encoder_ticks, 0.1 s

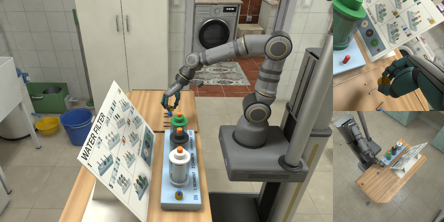R joints 8 -13 -10 128 33 41 -62, 408 -38 104, 0 0 -100, 92 39 0, 17, tips 13 26 105, 20 55 105, 5 55 105. Torso joints 459. Base. Camera 408 883 684, 2 -84 -55, -100 -2 0
2141,1899,1933,3502,2425,2514,1340,17,13,26,105,20,55,105,5,55,105,459,0,0,2048

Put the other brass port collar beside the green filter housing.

2086,1852,1988,3561,2441,2503,1342,2,13,36,102,20,51,104,5,51,104,459,0,0,2048
